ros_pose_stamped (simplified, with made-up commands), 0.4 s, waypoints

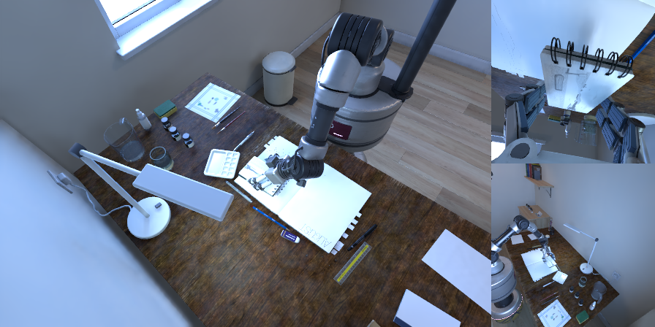R 530 -67 100, 4 -64 -77, 100 7 0, 96. Camera 884 284 948, -34 -42 -84, -67 74 -10
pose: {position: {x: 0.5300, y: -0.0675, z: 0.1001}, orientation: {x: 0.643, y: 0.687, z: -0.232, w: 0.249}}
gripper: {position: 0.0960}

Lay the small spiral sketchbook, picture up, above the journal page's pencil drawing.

pose: {position: {x: 0.5053, y: -0.0836, z: 0.0778}, orientation: {x: 0.667, y: 0.662, z: -0.242, w: 0.240}}
gripper: {position: 0.0843}
